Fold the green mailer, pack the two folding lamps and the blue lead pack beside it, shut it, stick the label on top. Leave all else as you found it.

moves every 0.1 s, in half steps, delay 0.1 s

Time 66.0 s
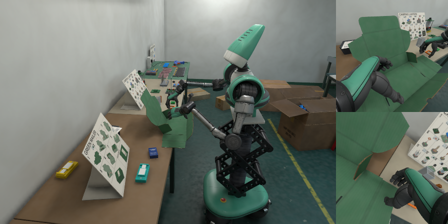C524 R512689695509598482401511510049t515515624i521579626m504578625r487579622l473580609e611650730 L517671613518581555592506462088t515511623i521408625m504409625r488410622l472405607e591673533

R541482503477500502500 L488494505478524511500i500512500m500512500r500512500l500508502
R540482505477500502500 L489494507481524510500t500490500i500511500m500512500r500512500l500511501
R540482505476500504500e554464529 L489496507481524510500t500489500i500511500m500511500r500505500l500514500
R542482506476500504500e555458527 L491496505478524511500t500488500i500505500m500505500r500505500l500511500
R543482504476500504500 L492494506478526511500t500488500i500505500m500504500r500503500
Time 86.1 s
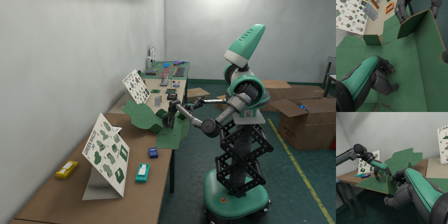C524 R536690658480546413408461500049t515515624i521579625m504578625r487579622l473580609e650672702 L504698625498598480537482409035t515479624i521430625m504427625r488427621l473425609e561658545

Ri501498500 Li501481501
Li501480501
hold
Ri500499500 Li500479501
R496502499t500503500i499497500m500497500r500497500l500498500
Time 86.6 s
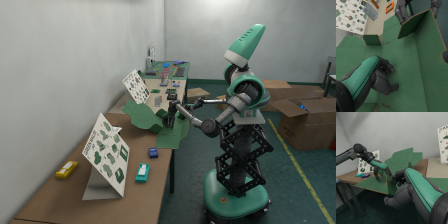C524 R536690658480546413408461500048t515515624i522578625m504578625r487579622l473580609e649672702 L504698625498598480537482409036t515479624i521430625m504427625r488427621l473425609e561658545

R489512488500500503500t500509500i499491500m500491500r500491500l500492500
R485522477t500512500i500488500m500488500r500488500l500489500 Li501478501
R486518476500500500500t500511500i500487500m500488500r500488500l500489500 L498518499
R490508484499500494500t500510500i500502500m500489500r500489500l500489500
R493500489499500492500t500497500m500494500r500494500l500495500 Li501477501
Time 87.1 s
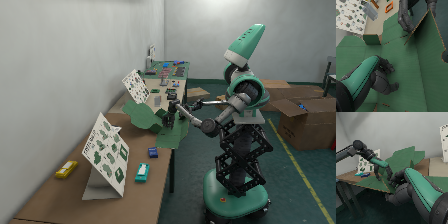C524 R534693654480546413408461501023t515527625i521566626m504564626r487564622l473566609e647674700 L504698625498598480537482409036t515479624i521429625m504427625r488427621l473425609e561658545

R493498489500500490500t500501499i500496499m500500499r500495500l500494500
R493498486499500492500t501507498i500489499m500500499
R493500489498500490500t501513497i500487498m500499499
R494500492498500490500t502513497m500497499r500497499 Li500476500
R493498496499500489500t501511497i500494498m500496499l500499500
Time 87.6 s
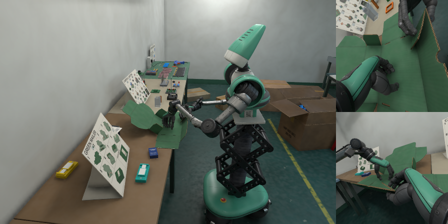C524 R533693651484546413405468501011t515534623i521559624m504561625r487559622l473560609e645673703 L504698625498598480537482409036t515479624i521429625m504427625r488427621l473425609e561658545

R493498499500500490500i499495499l500498500
R494498501499500492500t501506499i499495499m500498500l500497500
R499500502m500498500r501498500 Li500475500
Rt502507499i500495499l500498500
R500502500t502508498i500494499m500497500l500498500 Li501475500
